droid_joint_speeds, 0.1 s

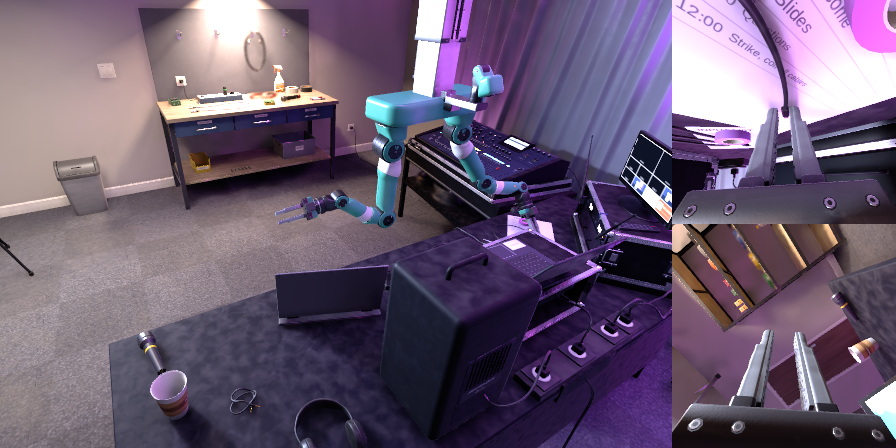R joints 102 -8 135 0 -45 -50, -92 -629 287, -21 -97 -14, 65 -3 -76, 24. L joints 69 29 53 -138 73 97, 310 561 15, 67 -6 -74, 9 100 0, 13. Torso joints 264. Base. Camera 1026 -1165 1007, -70 49 -52, 57 82 2

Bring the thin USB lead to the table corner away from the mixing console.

[0.00, 0.00, 0.00, 0.00, 0.00, 0.00, 0.70, 0.00, 0.03, -0.05, 0.02, -0.02, -0.02, 0.90, 0.000, 0.000, 0.000, 0.00]
